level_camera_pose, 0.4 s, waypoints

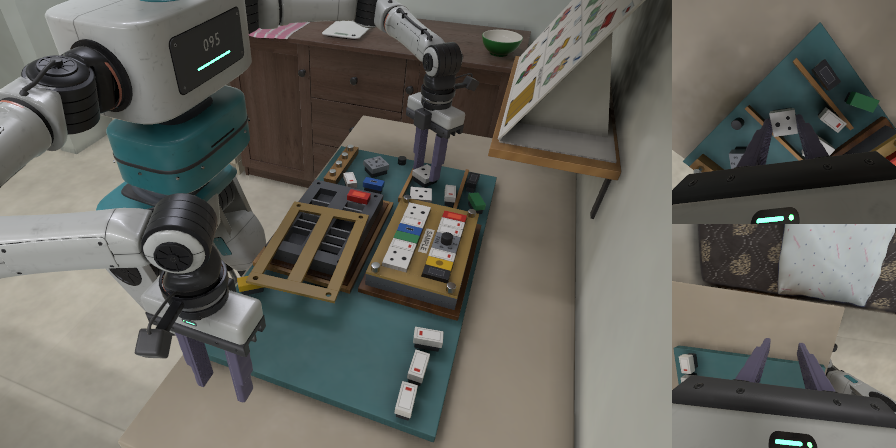R -149 558 346, 1 100 0, -93 1 37, 50. L 209 608 925, 0 100 0, 56 0 -83, 44. Base. Camera 658, 0 64 77, 100 0 0
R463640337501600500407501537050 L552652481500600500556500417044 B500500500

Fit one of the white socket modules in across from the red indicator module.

R463640336500600500407500536050 L550644481500600500557500418034
